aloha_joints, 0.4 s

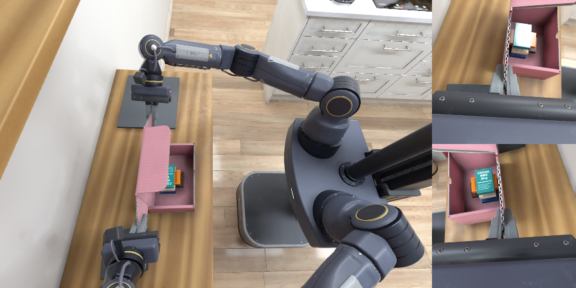R joints 27 83 99 44 112 -90 -67, 663 -134 1017, 4 71 -70, 100 -6 0, 2. L joints 31 77 87 48 124 -85 -68, 656 160 1015, 7 -70 -71, -100 -9 0, 2. Torso joints 548. Base. Camera 502 222 1614, -7 -43 -90, -100 1 7
[0.549, 1.347, 1.524, 0.837, 2.163, -1.489, -1.190, 0.02, 0.473, 1.445, 1.722, 0.775, 1.952, -1.577, -1.165, 0.02, 0.548, 0.000, 0.000, 0.000]

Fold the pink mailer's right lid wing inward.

[0.723, 1.283, 1.490, 1.223, 2.083, -1.161, -0.775, 0.00, 0.660, 1.454, 1.721, 1.194, 1.823, -1.318, -0.709, 0.00, 0.550, 0.000, 0.000, 0.000]
